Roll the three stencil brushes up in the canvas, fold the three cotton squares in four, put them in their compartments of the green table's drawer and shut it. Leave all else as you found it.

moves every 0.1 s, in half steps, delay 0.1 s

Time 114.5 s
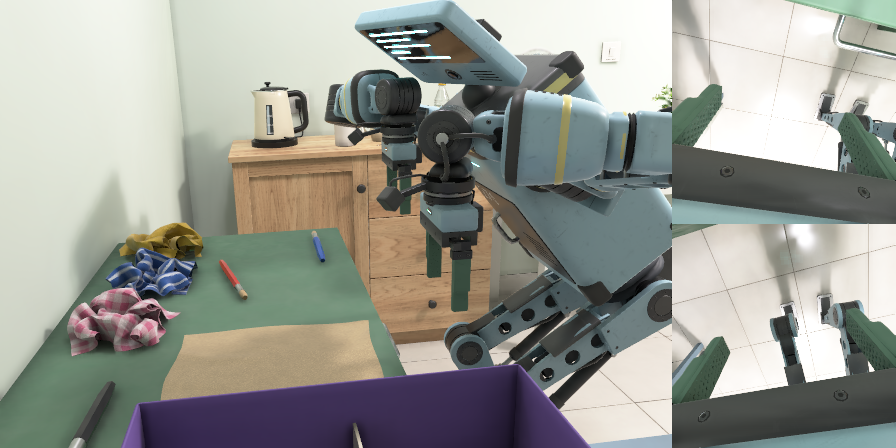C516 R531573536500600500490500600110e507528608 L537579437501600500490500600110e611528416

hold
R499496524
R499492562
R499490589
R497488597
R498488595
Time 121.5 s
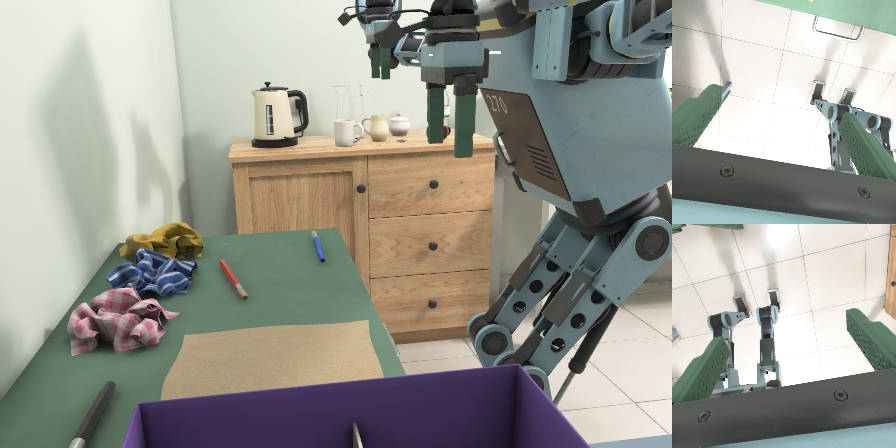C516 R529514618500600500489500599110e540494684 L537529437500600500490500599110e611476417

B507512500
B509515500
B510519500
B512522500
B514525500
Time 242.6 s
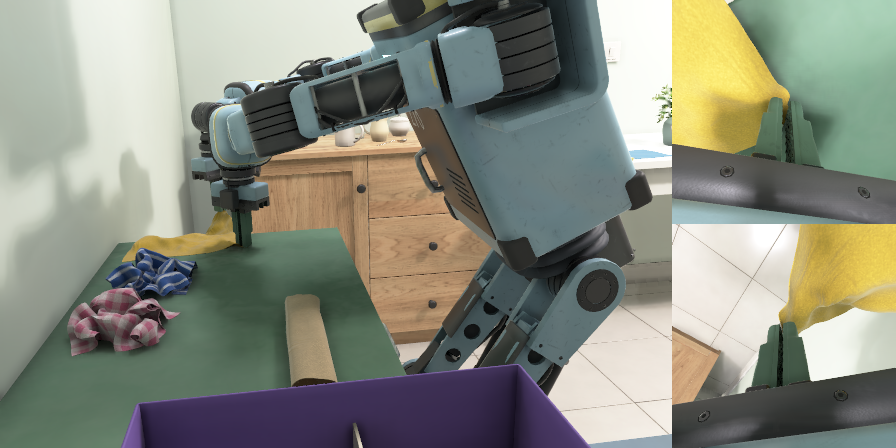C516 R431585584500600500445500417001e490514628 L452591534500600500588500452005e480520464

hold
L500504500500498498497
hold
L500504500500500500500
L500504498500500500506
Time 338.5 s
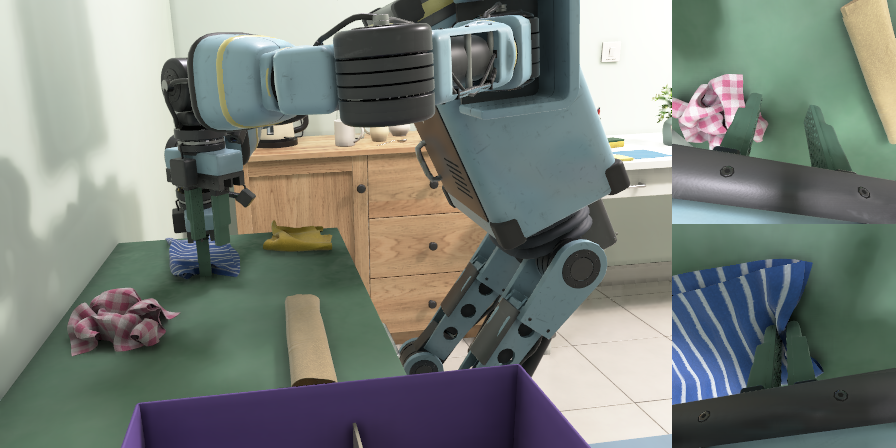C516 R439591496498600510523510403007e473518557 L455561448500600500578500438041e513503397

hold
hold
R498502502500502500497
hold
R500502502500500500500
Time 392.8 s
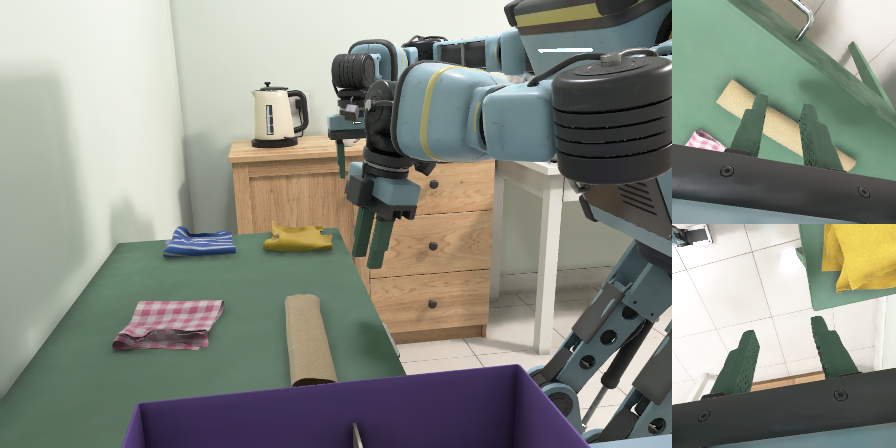C516 R511561554500600500401500489050e555503617 L511570446478598504548514414031e561513376

L528498517501468510500e495502506
L529498515501468510500
L527500515501470510500
L522518519507470511500
L514538522511470513500
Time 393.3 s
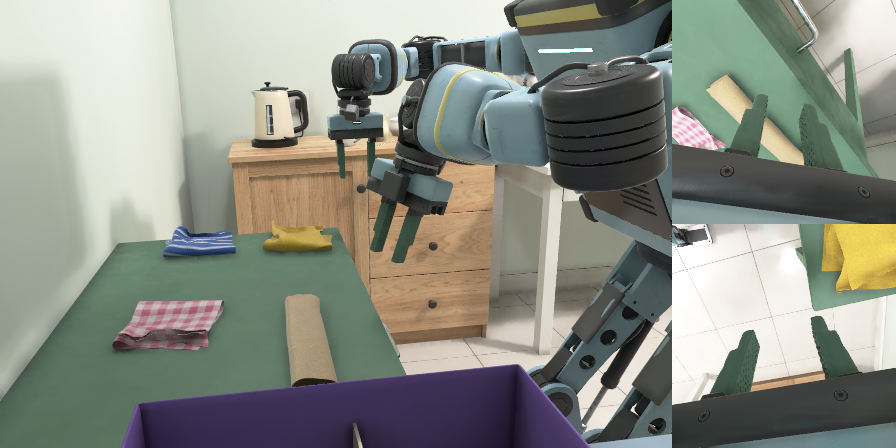C516 R511561554500600500401500489050e555503617 L518570450469595497570521431031e560515378

L512548521514470516500
L510546521514472516500
L510544521514472516500
L510546521514472516500
L512546521514472516500
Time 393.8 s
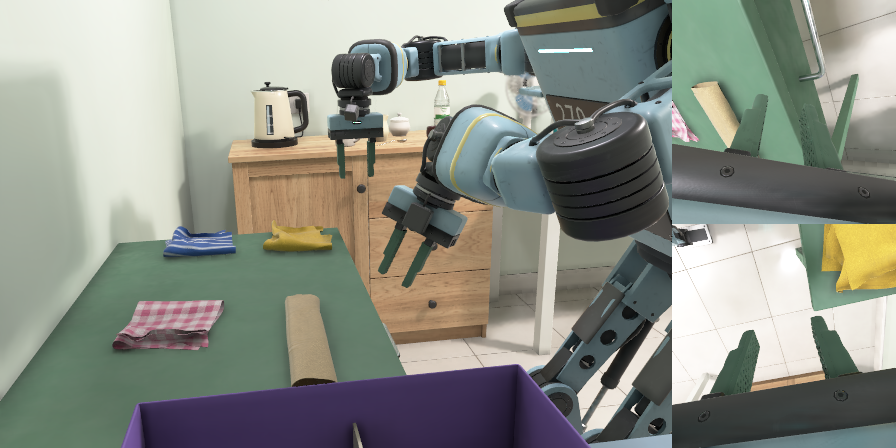C516 R511561554500600500401500489050e555503617 L522583457455589499582541459031e562530382

L512544521514472516500
L510544521514470516500
L510546519514470516500
L512546519514472516500e515546526
L512544519512472515500
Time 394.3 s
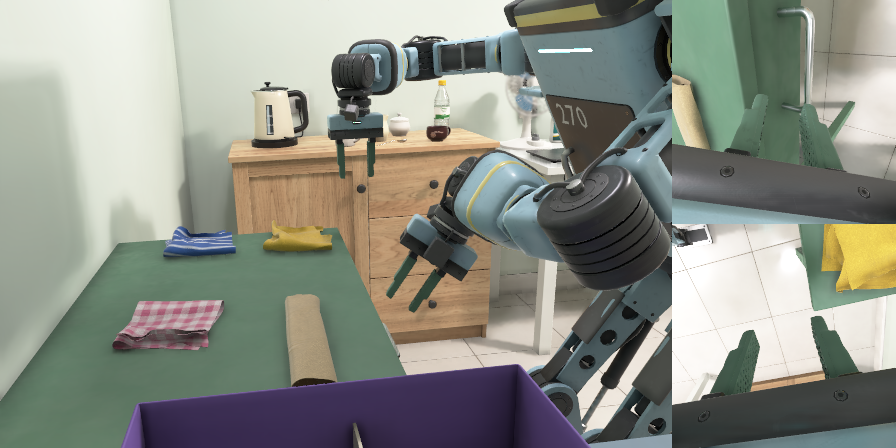C516 R511561554500600500401500489050e555503617 L525594462444583497582555486031e565541387

L512544519512472515500
L512542519515474514500
L507526513509484509500
hold
hold
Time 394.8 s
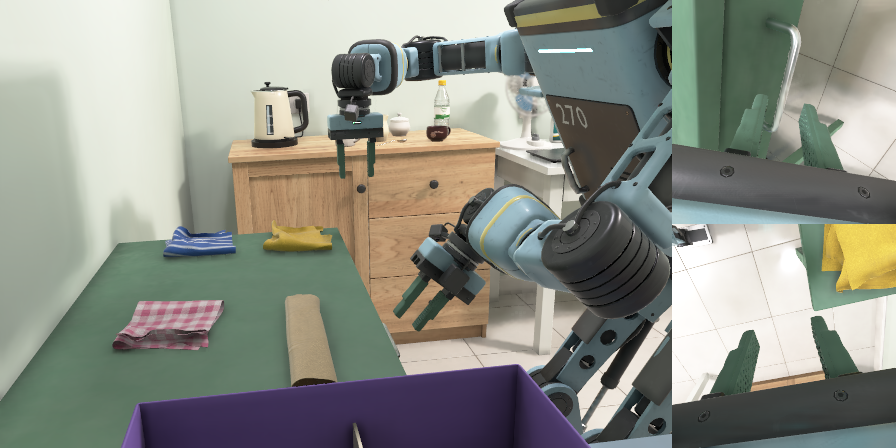C516 R511561554500600500401500489050e555503617 L527604467436577493576564509031e570552394

hold
hold
hold
L500500498
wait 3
L488514499
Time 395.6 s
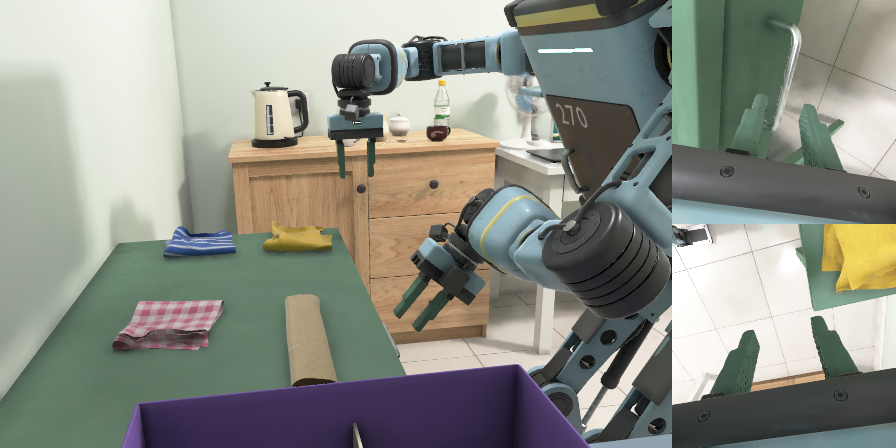C516 R511561554500600500401500489050e555503617 L527604466436577493576564509031e570552394

L476528495
L470534495
L472534497
L472534497
L474532497
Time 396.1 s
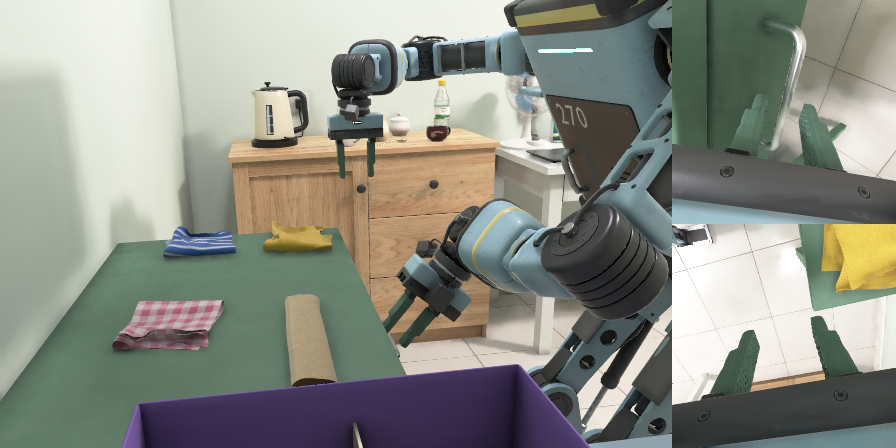C516 R511561554500600500401500489050e555503617 L521611466436577492576564509031e570553395

L484520498
hold
hold
L500500500500500500487
hold
hold
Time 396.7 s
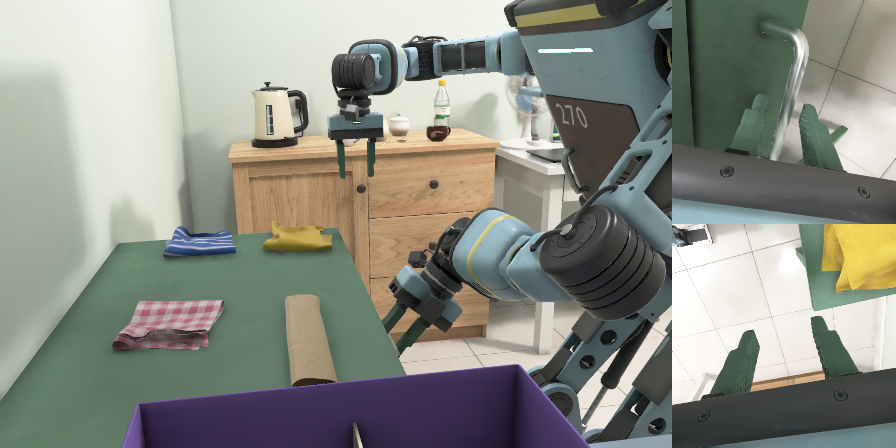C516 R511561554500600500401500489050e555503617 L518615465436577492576564509023e570554396

hold
L500498500500500500482
hold
hold
hold
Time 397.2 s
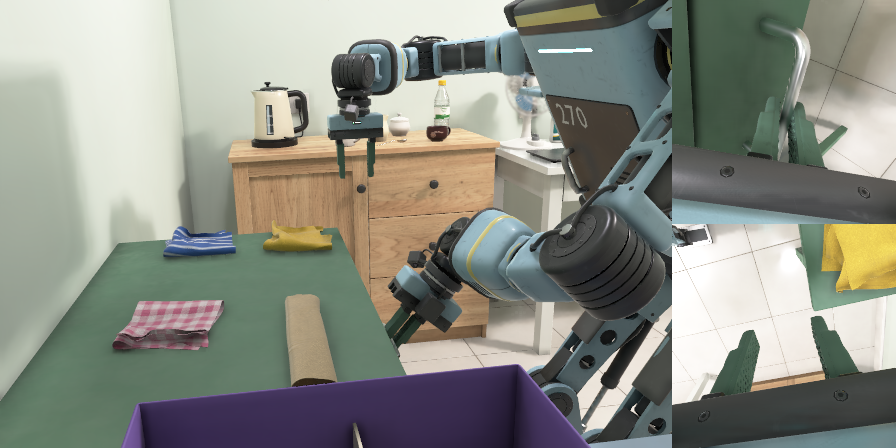C516 R511561554500600500401500489050e555503617 L518615465436577493576564509010e570554396

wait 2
L508500501
L516500502e500498498
L526500503e502498496
L536500504
L546500505
L554502506501502494500
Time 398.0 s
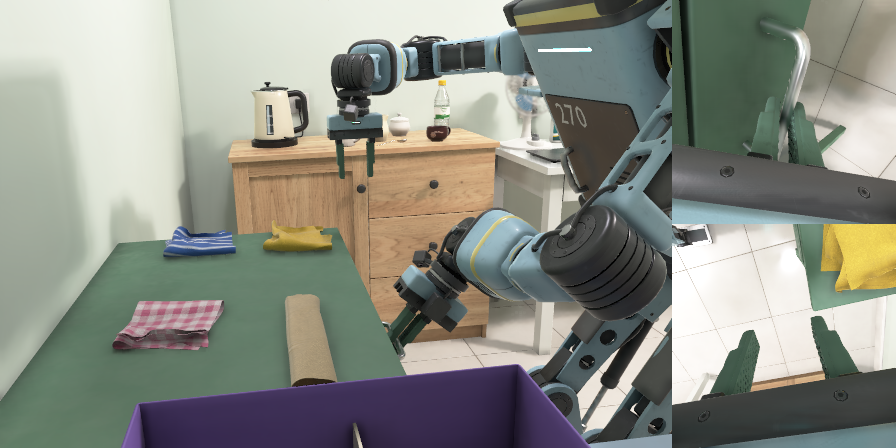C516 R511561554500600500401500489050e555503617 L521615466436576492576565509010e571554396

L564502507501502488500
L572502508500500484500
L580504509500500480500e512510497
L585504509500502478500e510508497
L587504510501502474500
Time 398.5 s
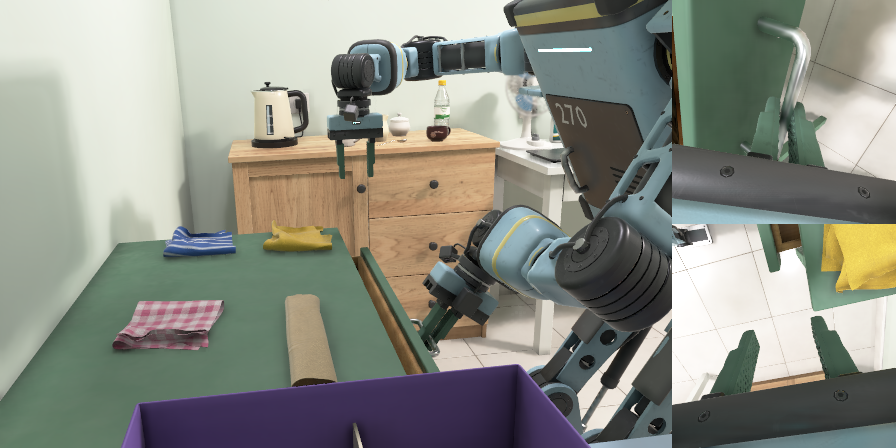C516 R511561554500600500401500489050e555503617 L536615467443582493581557510010e575557395

L587506510501502474500
L585506509501502474500
L585506509501502472500
L578506509501502474500
L570506508500502478500e512510503
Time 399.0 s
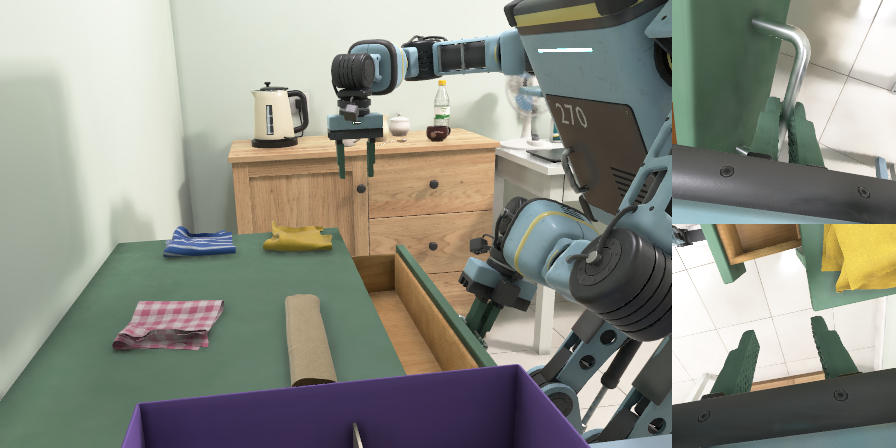C516 R511561554500600500401500489050e555503617 L556615470461592496591539512010e579560395

L560508507500502482500e508508503
L550508505500502486500
L532508503499502490500
hold
hold
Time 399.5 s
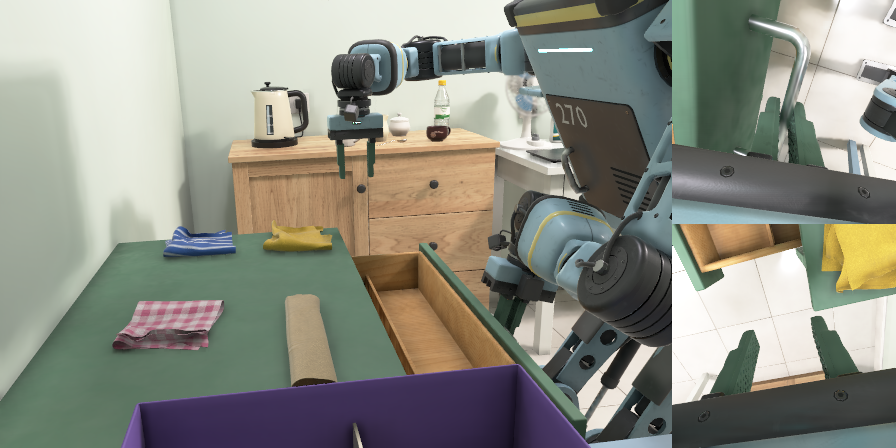C516 R511561554500600500401500489050e555503617 L568615471473596497595528512010e581562396

L516504502501502494500
L522502502501502492500
L528502503501502492500
L528502503501502492500
L522502502
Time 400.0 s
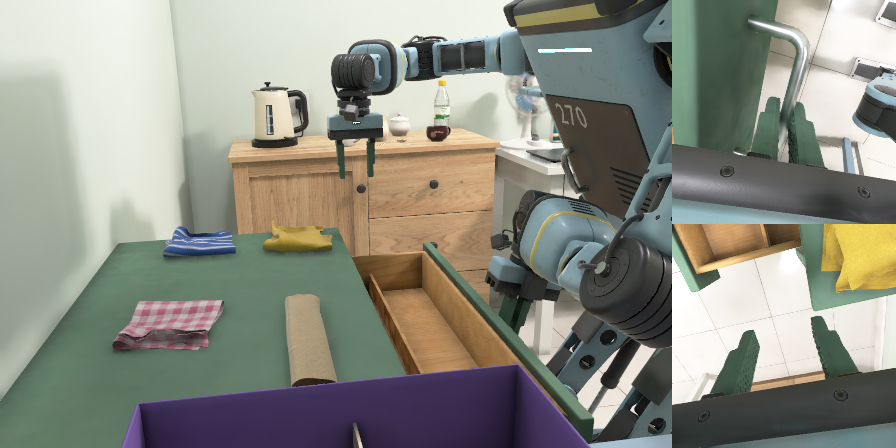C516 R511561554500600500401500489050e555503617 L570615472476597497596525512010e582563396

hold
hold
L522502502499502494500
L534502504499502492500
L530502503
hold
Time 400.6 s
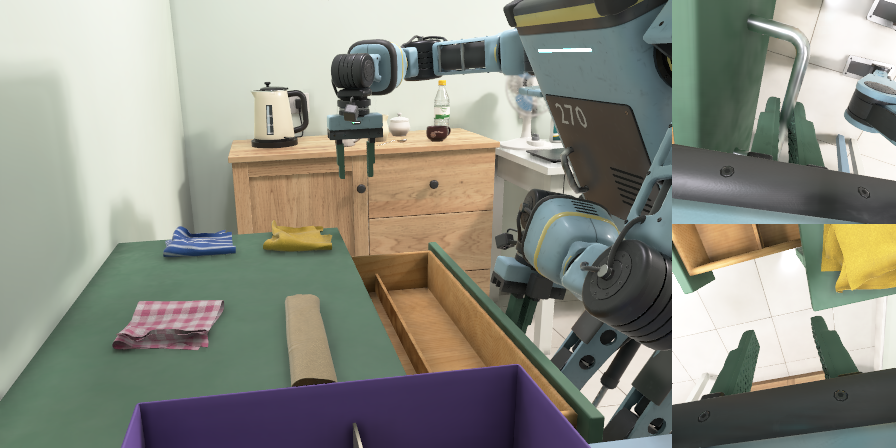C516 R511561554500600500401500489050e555503617 L574615472478598498597522512010e583564396

L510502501500502496500
hold
hold
L524502503499502494500
L534502504499502490500
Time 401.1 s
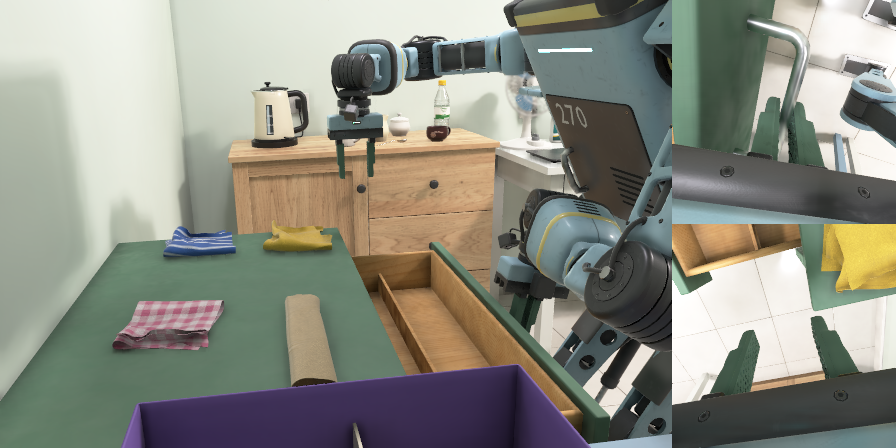C516 R511561554500600500401500489050e555503617 L575615472479598498597521512010e584564396

L530502503
L516502502
hold
hold
L522502502501502494500
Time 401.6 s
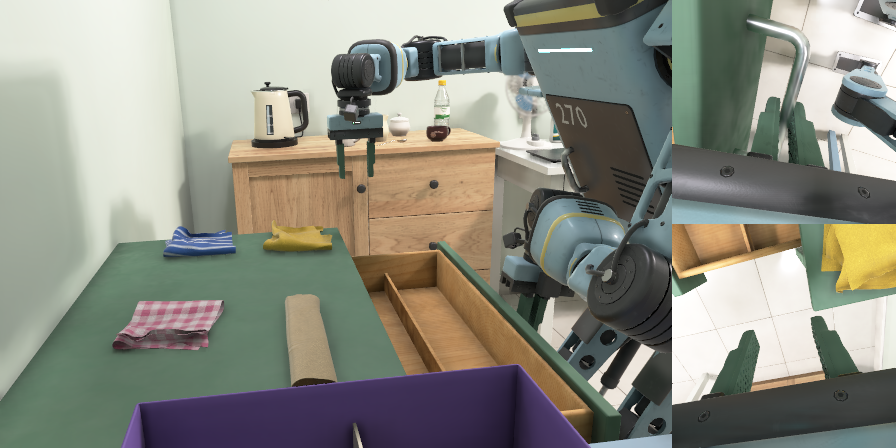C516 R511561554500600500401500489050e555503617 L578615473482598498598518512010e585565397

L534502504501502492500
L530502503501502492500
hold
L510502501
hold
L512502501
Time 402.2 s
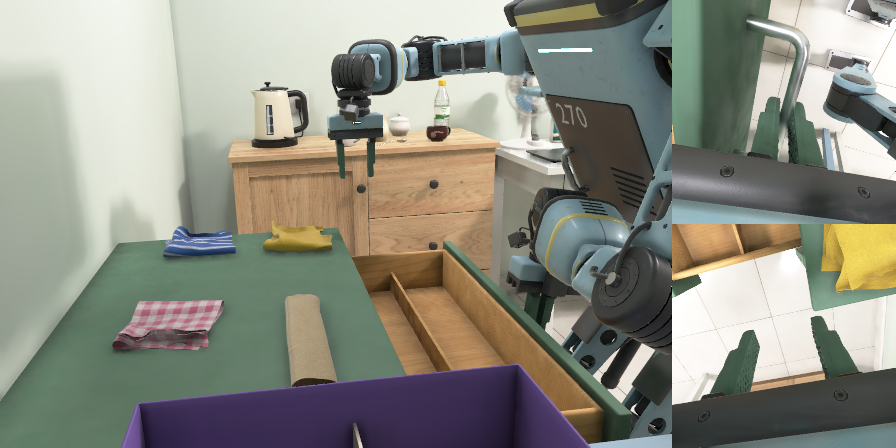C516 R511561554500600500401500489050e555503617 L582615473485599499598515512010e586566397

L522502502499502494500
L532502503499502492500
L528502503501502492500
L518502502
hold
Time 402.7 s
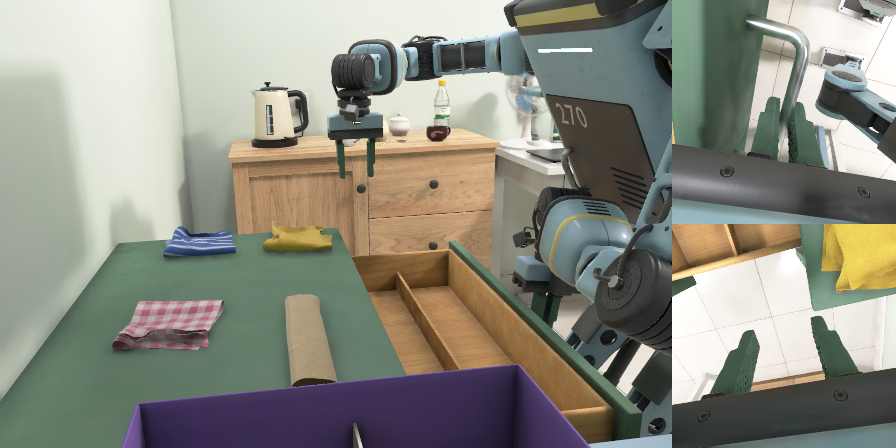C516 R511561554500600500401500489050e555503617 L585615473488599499598512512010e587567397

hold
L522502502501502494500
L534502504501502492500
L530502503501502492500
hold
hold
